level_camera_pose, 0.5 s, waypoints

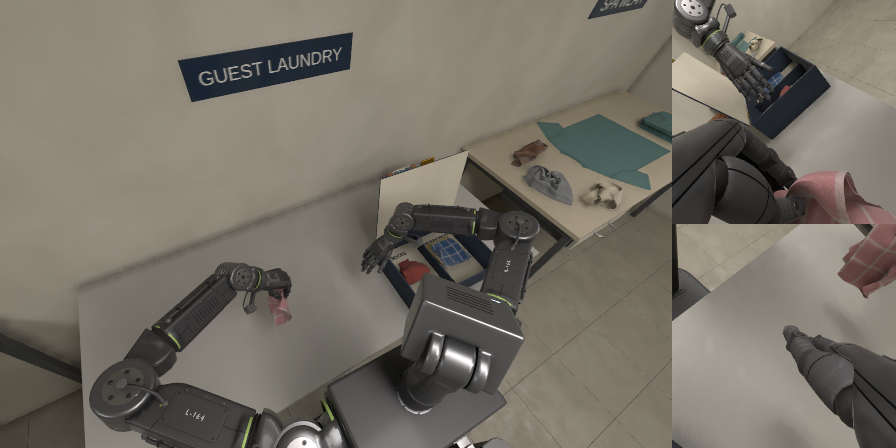R 216 878 573, 30 94 16, -83 34 -44, 24, tips 49 86 63, 22 118 84, 3 127 87, -14 117 87, -32 99 76. L -117 832 412, 5 100 3, -88 6 -46, 0, tips 12 -30 104, 18 -44 106, 4 -41 106, -10 -39 103, -23 -39 92. Base. Camera 1116, 4 77 64, 100 -5 0
R554719393530594516417534456024t500500500i500500500m500500500r500500500l500500500 L471708353505600503412506454000t500500500i500500500m500500500r500500500l500500500 B500500500

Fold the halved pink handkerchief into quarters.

R551722392530594516417534456025t498502499i500502498m500502498r499504495l499504495 L471713353t501488496i499507497m500503498
